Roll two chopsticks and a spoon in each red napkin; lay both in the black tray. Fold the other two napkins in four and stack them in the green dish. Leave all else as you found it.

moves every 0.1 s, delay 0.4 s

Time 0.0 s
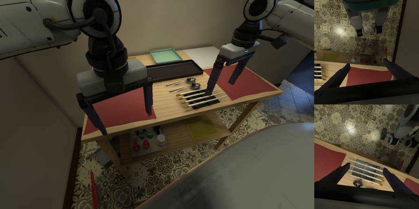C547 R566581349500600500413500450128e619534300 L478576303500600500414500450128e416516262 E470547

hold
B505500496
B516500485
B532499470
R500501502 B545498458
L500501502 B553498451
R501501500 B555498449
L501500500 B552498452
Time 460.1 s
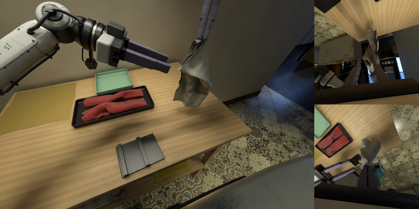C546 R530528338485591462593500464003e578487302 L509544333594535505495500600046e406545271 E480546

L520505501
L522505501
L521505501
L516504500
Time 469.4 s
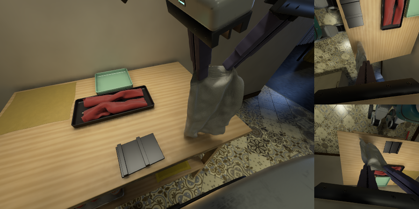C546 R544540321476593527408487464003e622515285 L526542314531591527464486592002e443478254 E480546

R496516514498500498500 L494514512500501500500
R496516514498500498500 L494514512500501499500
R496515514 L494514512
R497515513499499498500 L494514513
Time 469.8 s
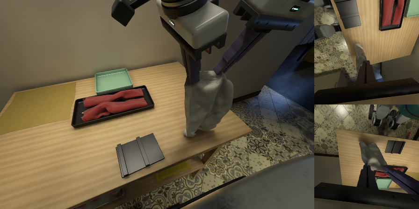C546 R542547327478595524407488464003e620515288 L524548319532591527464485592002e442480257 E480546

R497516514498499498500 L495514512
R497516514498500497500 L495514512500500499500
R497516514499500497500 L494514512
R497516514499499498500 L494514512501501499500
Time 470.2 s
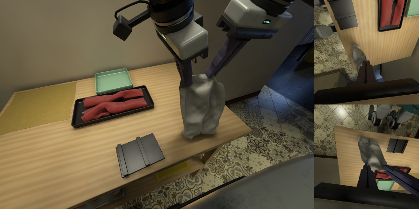C546 R540553332479595522407488464003e618515291 L522554325533590527464485592002e441484261 E480546

R497516513498499498500 L495514512
R497516514498500498500 L494514513
R497516514498500498500e491496508 L494514512500500499500
R497516514 L494514512
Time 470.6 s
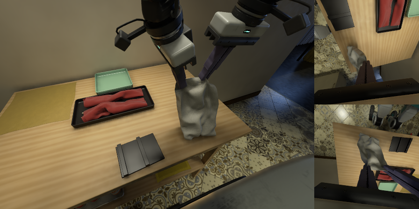C546 R538559338481596519407489464003e615515294 L520560330534590527464486592002e440488264 E480546

R497516514499500498500 L494514512
R497516514498500497500 L495514512
R497516514498499497500 L495514513501500499500
R497516514498499498500 L494514512
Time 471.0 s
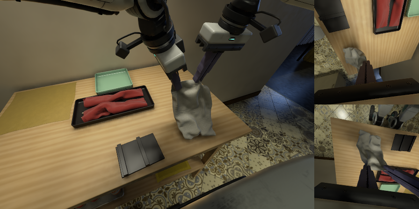C546 R535565343482597515407488464003e612514298 L518567335535589528464486592002e439492268 E480546

R497516514498500498500 L494514512502501499500
R498516514498500497500 L495514512
R497516514 L494514512501500499500
R497517515498500498500 L494514512501500499500
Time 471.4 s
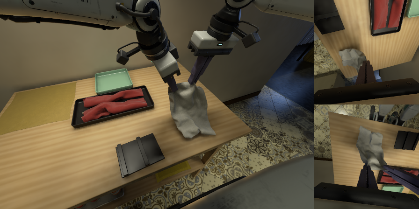C546 R533570348483598513407489464003e609514301 L516572340536589528464486592002e439496270 E480546

R498517515498500498500 L494514513501501499500
R498516515498499497500 L494515512501501499500
R498516514e485499510 L494514512501500499500
R497516514498500497500 L494514512502500499500e496516507
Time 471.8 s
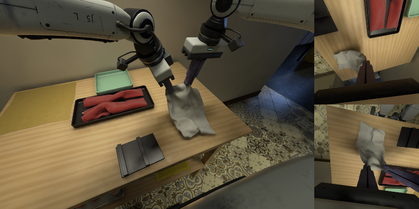C546 R531577354485598510407489464003e602515306 L513579346537588530464484592002e438502274 E480546

R498516514498500498500 L494514512
R498517515498500498500 L494514513501500499500
R498516515499500498500 L494514512501501499500
R498517514499499497500 L494514512502501499500
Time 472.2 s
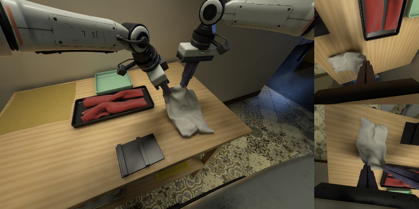C546 R529583359487599506407490463003e598515309 L512584351539587530464484592002e438507276 E480546

R498517514498499497500 L494514513
R498516515498500497500 L494514512501500499500
R498516515498500498500 L494514512501500499500
R498516514499500498500 L493513512501500499500
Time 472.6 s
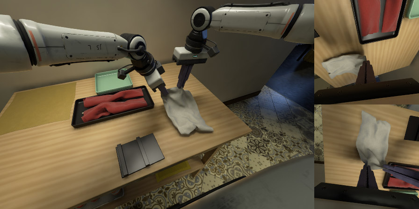C546 R526590365488599503407490464003e590518315 L509591357540586532465482592002e437516279 E480546

R499516514499500497500 L494513511501501499500
R499515513499499497500 L495512510501501499500
R500512510 L495509508
R501508507500500498500 L496506505501500500500
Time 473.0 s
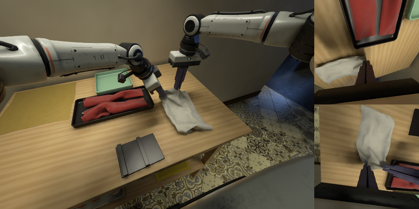C546 R524596371489599499407490464003e582521318 L507598363541585533464481592002e438523281 E480546

hold
R503503503 L498500501
hold
hold
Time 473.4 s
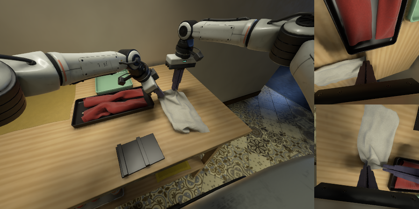C546 R522600375491600497407490464003e576524321 L506602367542584534465481592002e439528281 E480546

L498500499
R503503502 L498501500501500500500
R501507503501500497500 L498502502502500500500
R500510504501500496500e490500502 L499503503502500501518
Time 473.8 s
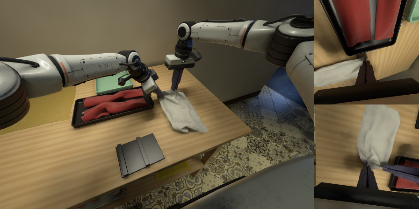C546 R522601376491600496407491464003e576524321 L506603367542584534465480591002e439528282 E480546

R501510504501500496500e490499502 L498503503502500501500
R502508504501500497500 L498502503502500501520
R502506502 L497502503502500501500
R500505500501499498500 L498501505503500501513
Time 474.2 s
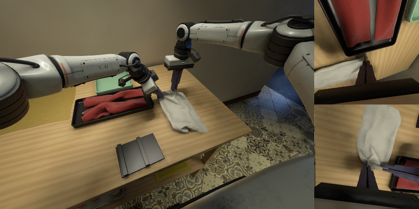C546 R522603376493600497407493464003e574525321 L505604368542583536464478591002e439529282 E480546

R500504500 L496501508504500503500
R500504501 L495501509505500504503
R500504502500500499500 L495501510505500503500
R500504502501500498500 L495500511505500503500
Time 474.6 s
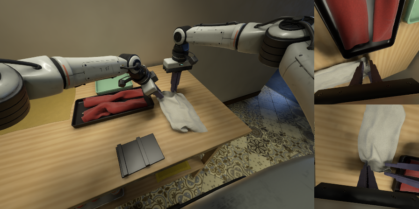C546 R522605377497600498407496464003e572525322 L504605370540583539464475590027e439529282 E480546

R500504501501500498500 L494500511506500503500
R499504500 L495499509505500502500
R499503500500500499500 L496499506503500501500
R500503500500500499510 L497498503502500501500
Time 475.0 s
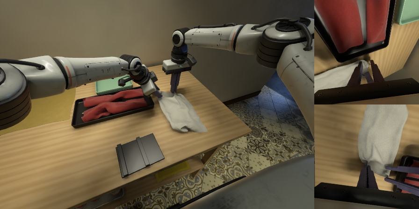C546 R522607378498600499407498464003e571526322 L502605373536582544466468588030e440528282 E480546

R502502501500500500506 L497495499
R504501502500500500513 L497489496500499501500
R505501502 L495482493499499501500
R504500501500500500511 L495478488498499501500
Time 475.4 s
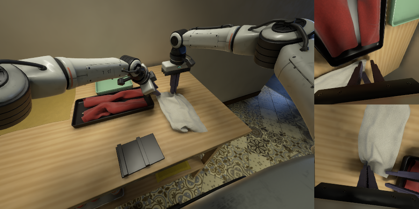C546 R522608378500600499407500463003e570526322 L500604377534580550467461586030e441528282 E480546

R504499501 L496478483496499501500
R503499501500500500508 L498482478494499501500
R503500502 L501484475492500500500
R503500502500500500508 L501484475492500500500
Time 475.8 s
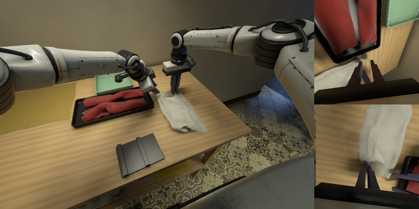C546 R524609379500600499407500464015e570526322 L499599375532581550467461586030e439523281 E480546

R504500502 L501484474492499500500
R503499501 L501485475493499501500
R502498500 L501486476493499501500
R501493500 L500488479494500501500
